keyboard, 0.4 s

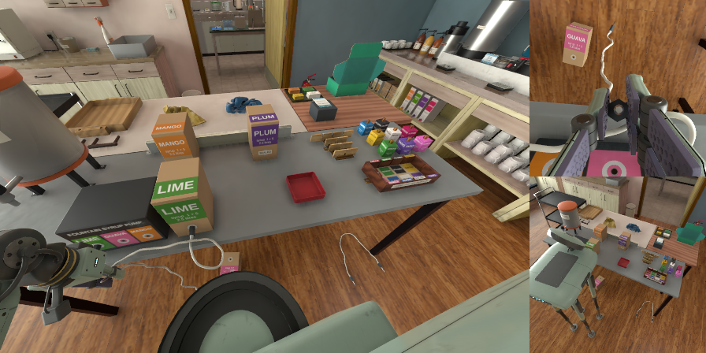R -384 498 116, -4 99 13, -96 0 -29, 15. Base. Camera 1346, 0 74 68, 100 0 0

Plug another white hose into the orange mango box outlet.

> x15
